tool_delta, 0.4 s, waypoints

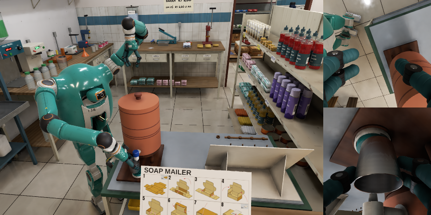R -174 768 834, 44 86 27, -53 0 85, 48, tips 0 -33 145, 12 32 146, -12 33 146. L -191 375 1277, 0 100 1, 87 0 -49, 46, tips 0 32 146, 12 -31 147, -12 -31 146. Base. Camera 1666, -2 47 88, 100 4 0

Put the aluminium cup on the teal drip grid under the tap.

R491493508500499501485t500508498i500495499m500492499 L500500500502500500501t500501500i500501500m500500500 B500499500
